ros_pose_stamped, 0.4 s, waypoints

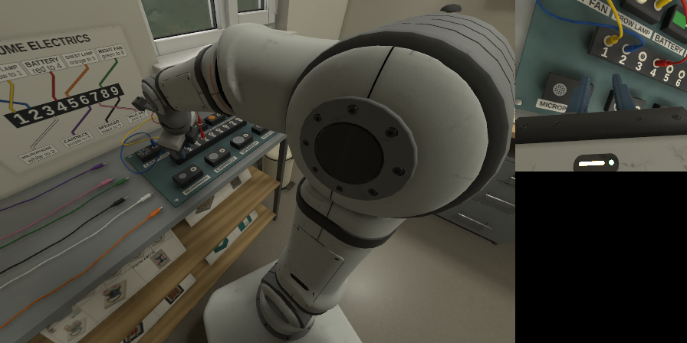R 491 131 890, 41 4 -91, 73 -62 30, 30. Base. Camera -3 116 1245, 63 -29 -71, -42 -91 0
pose: {position: {x: 0.4907, y: 0.1306, z: 0.8898}, orientation: {x: 0.877, y: 0.432, z: 0.197, w: 0.074}}
gripper: {position: 0.0304}
base: {forward: 0.0000, left: 0.0000, turn_left: 0.000}

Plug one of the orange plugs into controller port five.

pose: {position: {x: 0.4399, y: 0.1864, z: 0.8809}, orientation: {x: 0.789, y: 0.584, z: 0.063, w: 0.179}}
base: {forward: 0.0002, left: 0.0000, turn_left: 0.000}
